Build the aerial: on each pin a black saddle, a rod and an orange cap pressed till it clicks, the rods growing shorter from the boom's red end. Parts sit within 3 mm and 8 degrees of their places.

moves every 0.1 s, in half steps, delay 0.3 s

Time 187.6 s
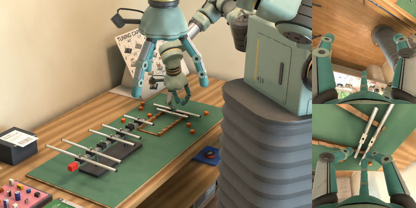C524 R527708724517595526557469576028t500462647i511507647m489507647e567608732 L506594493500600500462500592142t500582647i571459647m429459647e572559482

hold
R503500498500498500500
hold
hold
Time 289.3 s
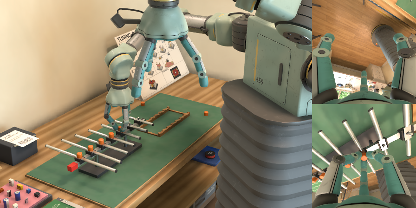C524 R473699652500600500600500496013t500486646i513507647m488507646e512618707 L506594493500600500462500592142t500582647i571459647m429459647e572559482

Rt500497500i503501500m497501500
Ri502501500
Ri502501500m498501500
Ri501501500m499501500
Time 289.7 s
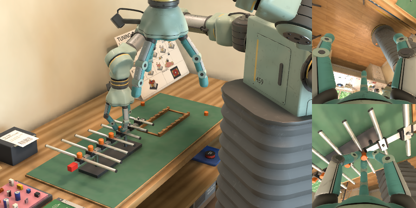C524 R473699652500600500600500496017t500484646i515508647m486507646e512618707 L506594493500600500462500592142t500582647i571459647m429459647e573559482

hold
R503494498i500501500
R503490498
R503482498
R503476498
R504474500
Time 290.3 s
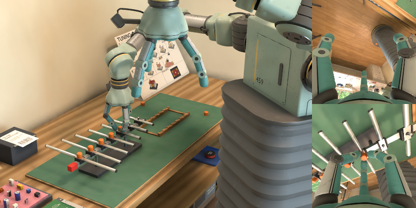C524 R473699652500600500600500496021t500482646i517509647m484509646e512618707 L506594493500600500462500592142t500582647i571459647m429459647e572559482

R504476500
hold
hold
hold
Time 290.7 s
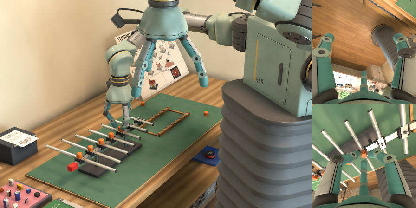C524 R473697652500600500600500496021t500482646i516509647m484509646e513618707 L506594493500600500462500592142t500582647i571459647m429459647e572559482

hold
Rt500504500i495498499m504498500
Ri495497499
Rt500504500i495497500m504498500
Rt500505500i496498500m504498500
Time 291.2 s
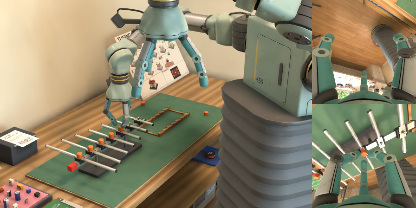C524 R473695652500600500600500496021t500482646i516509647m484509646e513617708 L506594493500600500462500592142t500582647i571459647m429459647e572559482

Ri496498500m504498500
Rt500504500i496497500m504498500
Rt500505500i496497500m505497500
Ri496497500m505497500
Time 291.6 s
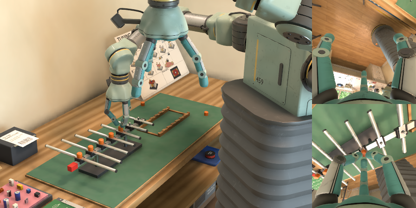C524 R473695652500600500600500496009t500488646i511506647m489506647e513617708 L506594493500600500462500592142t500582647i571459647m429459647e572559482

Rt500505500i495498500m505497500
Rt500503499i496498498m504498498
Rt500505497i493496496m506496496
Rt500505497i493496496m507496496
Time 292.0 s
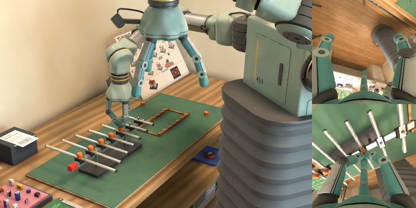C524 R473695652500600500600500496000t500492647i507504647m493504648e513617708 L506594493500600500462500592142t500582647i571459647m429459647e572559482

R502498499
R502504499t500505498
R502508499
R504512500
R504514500
R503520501
R502522499
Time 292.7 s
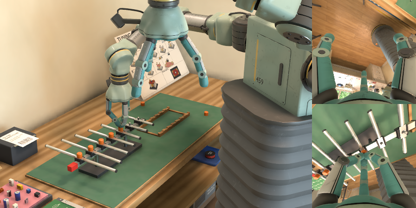C524 R473696652500600500600500496000t500493647i506504647m494504647e513617708 L506594493500600500462500592142t500582647i571459647m429459647e572559482

R500522500t500508496i491495495m509495494
Rm510495495
R501522502
hold
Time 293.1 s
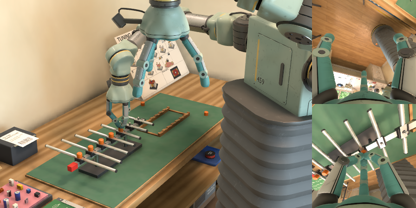C524 R474696652500600500600500496000t500492647i506503647m493503647e513618707 L507594493500600500462500592142t500582647i571459647m429459647e572559482

Rt500507497
hold
R504518502m509494495
R505502504t500502498i497498498m504497496
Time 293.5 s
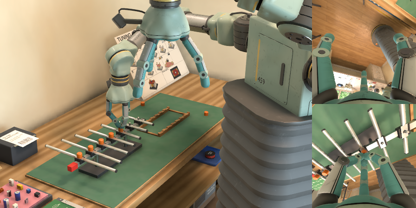C524 R473697652500600500600500496000t500493647i506503646m494504647e513618707 L507594492500600500462500593142t500582647i571459647m429459647e572559483

R504484507t500493499i506503500m495502498
R506470517t500487500i512507501m490506499
R509460534t500488500m490506500
R515464566500498500500
R523476599500496500500
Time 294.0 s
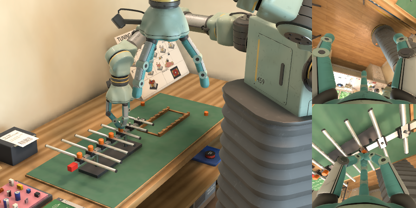C524 R473697652500600500600500496000t500491646i506503645m492504647e513618707 L506595492500600500462500592142t500582647i571459647m429459647e572559483

R526488627500494500500
R527494648500494500500
R528500657500492500500
R528504661501492502500
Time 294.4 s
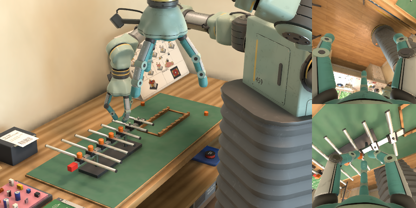C524 R474692660500600500600500497024t500480646i517510647m483510647e519616713 L506594493500600500462500592142t500582647i571459647m429459647e573559482

R528508661501492502500
R530512660501492502500
R530518660500492500500
R530524660500492500500e560500522 Le497502502
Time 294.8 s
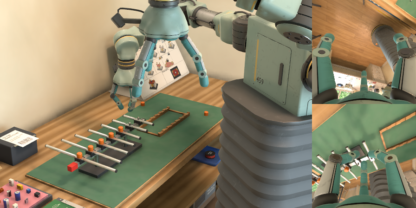C524 R478692682500600500600500501025t500479646i517510647m483510647e533615722 L506594493500600500462500592142t500582647i571459647m429459647e572559482

R529530658500492500500e547504516
R528534657501492502500
R529538655501492502500
R529542655503492501500
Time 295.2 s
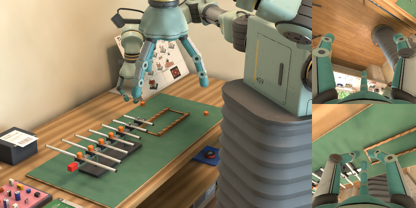C524 R482695707500600500600500505025t500479646i517510647m483510647e546613728 L506594493500600500462500592142t500582647i571459647m429459647e572559482

R529544655
R528548649502492499500
R524550631
R520548605501494502500
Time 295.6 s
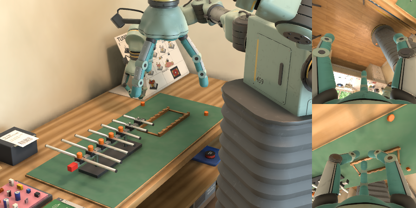C524 R486701730500600499600500509025t500479646i517510647m483510647e551614729 L506594493500600500462500592142t500582647i571459647m429459647e572559482

R512542570
R508534540502496503500
R505522516
R503514505
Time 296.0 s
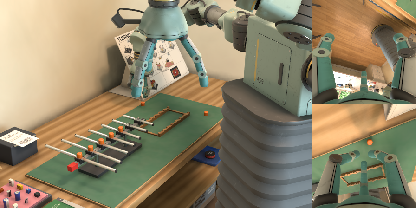C524 R489709751501600499599499512025t500479646i517510647m483510647e546615728 L506594493500600500462500592142t500582647i571459647m429459647e572559482

hold
hold
hold
hold
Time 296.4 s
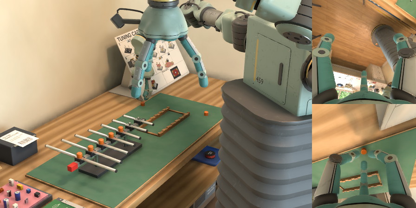C524 R490714756500600500599500514025t500479646i517510647m483510647e542617726 L506594493500600500462500592142t500582647i571459647m429459647e572559482

hold
R503508498
R503520498
R503532498502500499500
R503536498
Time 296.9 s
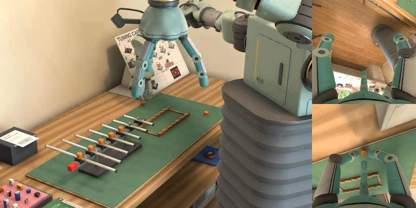C524 R490715756500600500599500514025t500479646i517510647m483510647e541617726 L506594493500600500462500592142t500582647i571459647m429459647e572559482

R502528499
hold
hold
hold
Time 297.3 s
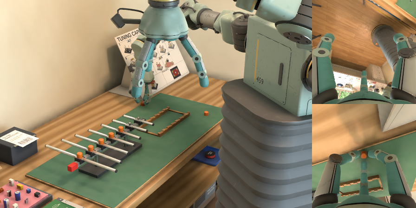C524 R490720756500600500599500514025t500479646i517510647m483510647e538618725 L506594493500600500462500592142t500582647i571459647m429459647e572559482

hold
hold
Rt500504500i496498500m504498500
hold
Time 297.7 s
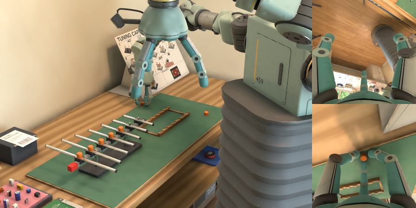C524 R490721756500600500599500514025t500479646i517510647m483510647e536619723 L506594493500600500462500592142t500582647i571459647m429459647e572559482

Rt500505500i496497500m505497500
Rt500505500i495497500m505497500
Rt500505500m505497500
Rt500501500i499500500m501499500
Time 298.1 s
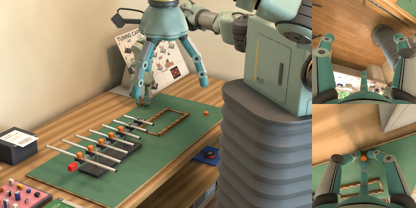C524 R490721756500600500599500514020t500482646i515509647m485509647e536619723 L506594493500600500462500592142t500582647i571459647m429459647e572559482

Rt500504498i495497497m506496497
Rt500507496i490494494m511494493
R502494496t500510495i487492492m514492492
R502478492m513492492
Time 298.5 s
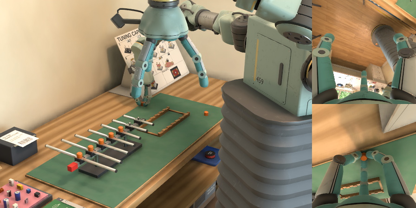C524 R490721756500600500599500514015t500485647i513507648m487508648e536619723 L506594493500600500462500592142t500582647i571459647m429459647e572559482

R502458480i488494493m511493493
R499440452498502501500
R496428420
R492422390500506500500
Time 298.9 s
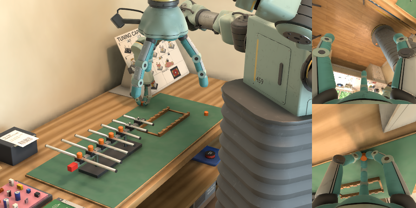C524 R490720756500600501599500514012t500486646i512506646m489507646e536619724 L506594493500600500462500592142t500582647i571459647m429459647e572559482

R489420371500506500500
R487420360502508499500
R487424356500508500500
R486426354500508500500
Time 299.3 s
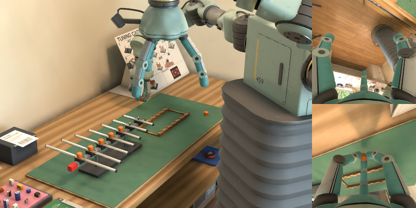C524 R489711744500600499599500512012t500486646i512507646m488507646e546615728 L506594493500600500462500592142t500582647i571459647m429459647e572559482

R488428353500508500500
R489430352500508500500
R490432349500508500500
R489436347500508500500
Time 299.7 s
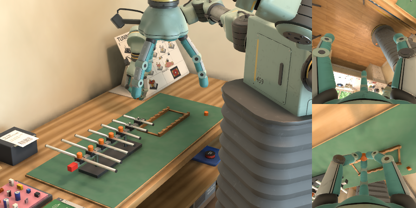C524 R486700723500600500600500508012t500486646i512507646m488507646e551613730 L506594493500600500462500592142t500582647i571459647m429459647e572559482

R488438346500508500500
R487446344500508500500
R487454344500508500500
R487470341
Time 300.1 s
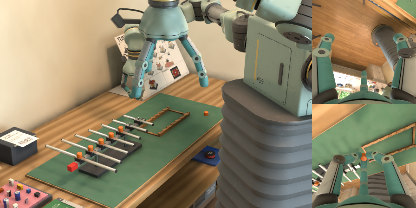C524 R484690701500600500600500504012t500486646i512507646m488507646e548612728 L506594493500600500462500592142t500582647i571459647m429459647e572559482

R488488346498508501500
R491518379
R498544419498506501500t500510495i489493494m511494494
R501552460500504500500
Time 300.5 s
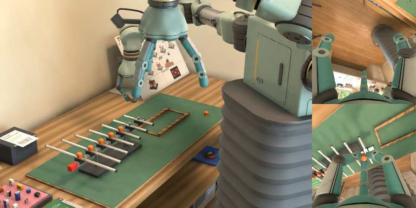C524 R482684677500600501600500500012t500486646i512507646m488507646e536613724 L506594493500600500462500592142t500582647i571459647m429459647e572559482

R503546482
R504530495500502500500
R503518498t500508496i490494494m509495495
Rt500506497i492495496m507496497
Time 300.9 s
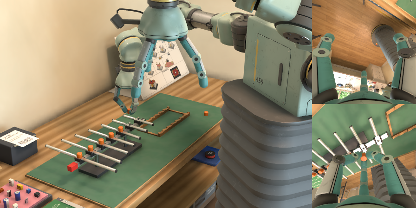C524 R481690664500600500600500497012t500486646i512506646m488507646e526616718 L506594493500600500462500592142t500582647i571459647m429459647e572559482

hold
hold
Rm508495496
hold
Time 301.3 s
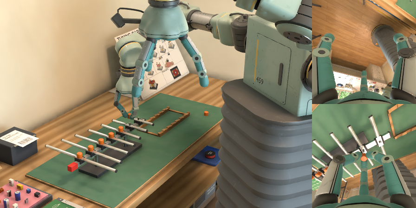C524 R481693664500600500600500496012t500486646i512506646m488507647e525618717 L506594493500600500462500592142t500582647i571459647m429459647e573559482

hold
hold
hold
hold
hold
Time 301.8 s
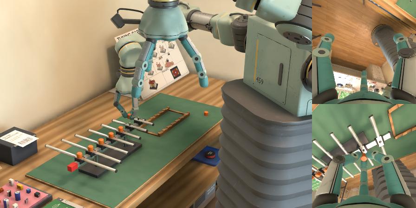C524 R481693664500600500600500496013t500486646i512507646m488507647e525618717 L506594493500600500462500592142t500582647i571459647m429459647e572559482

hold
R502498499
R501502502
R501506502
R503510501
R502512499
R503512498
R503512498
R503512498
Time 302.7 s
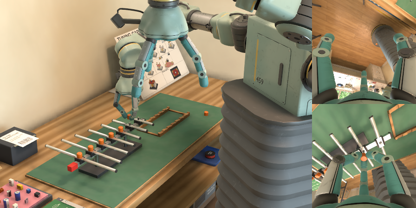C524 R480694664500600500600500496013t500486646i512507646m488507647e524618717 L506594493500600500462500592142t500582647i571459647m429459647e572559482

R502512499
R503512501
R503512501e492500495
R504512500e492498495
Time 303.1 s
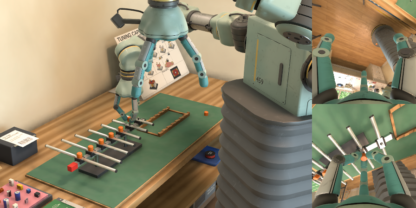C524 R481696664500600500600500496013t500486646i512507646m488507647e524619717 L506594493500600500462500592142t500582647i571459647m429459647e572559482

R503510498
hold
hold
hold
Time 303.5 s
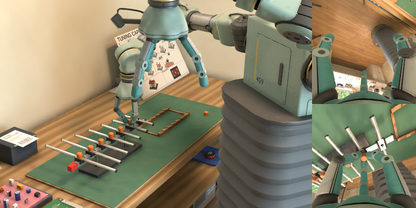C524 R481699664500600500600500496013t500486646i512507646m488507647e524619716 L506594493500600500462500592142t500582647i571459647m429459647e572559482

R502496499
hold
hold
Rt500503499i496498498m504498498
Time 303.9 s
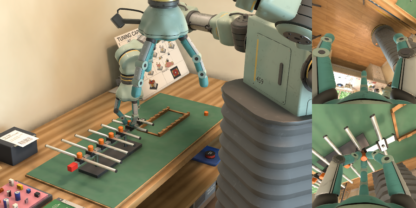C524 R481700664500600500600500496013t500486646i512507646m488507647e523619716 L506594493500600500462500592142t500582647i571459647m429459647e572559482

Rt500501500i499500500m501500500
Rt500498500i501501500m499501500
Rt500497500i502501500m498501500
Ri503501500m498501500
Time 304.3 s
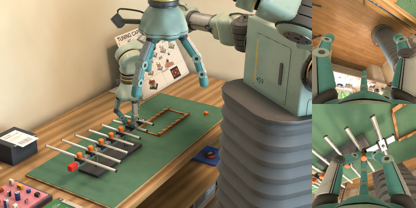C524 R480700664500600500600500496013t500486646i512507647m488507647e523619716 L506594493500600500462500592142t500582647i571459647m429459647e572559482

hold
Ri502501500m498501500
hold
hold
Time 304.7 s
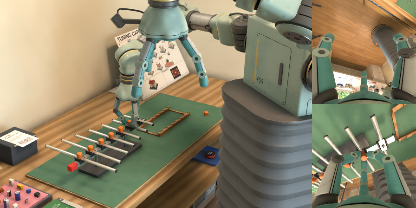C524 R480700664500600500600500496018t500483647i514508647m486508647e523619716 L506594493500600500462500592142t500582647i571459647m429459647e572559482

R503492498t500499500
R503486498
R502478499
R503472501
R504472500
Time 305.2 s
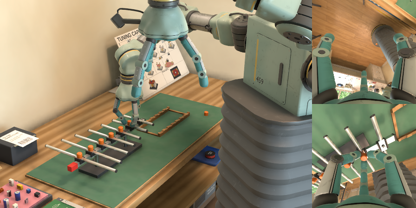C524 R481700664500600500600500496021t500482647i516509647m484509647e523619716 L506594493500600500462500592142t500582647i571459647m429459647e572559482

R506478499
R505486497
hold
hold
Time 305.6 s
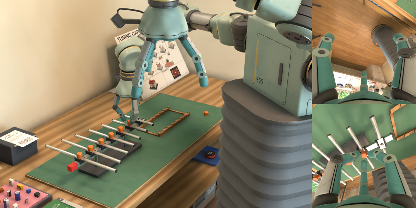C524 R480696664500600500600500496021t500481647i516509647m484509647e524618716 L506594493500600500462500592142t500582647i571459647m429459647e572559482

R502496499
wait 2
Rt500505500i495498500m505497500
hold
Rt500505500i495498500m505497500
Rt500505500i495497499m506497499
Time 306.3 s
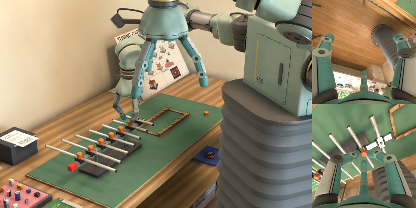C524 R481695664500600500600500496021t500481647i516509647m484509647e524617717 L506594493500600500462500592142t500582647i571459647m429459647e572559482

Rt500505500i495497500m506497500
Rt500505500i495497500m505497500
Rt500505500i496497500m505497500
Rt500505500i495497500
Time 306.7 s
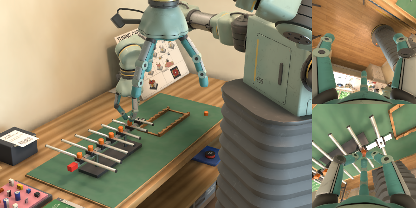C524 R481695664500600500600500496010t500487647i511507647m489506647e524617717 L506594493500600500462500592142t500582647i571459647m429459647e572559482

Rt500503499i496498498m505497498
Rt500505498i493496497m508496496
R503498498t500505497i493496496
Rm507496496
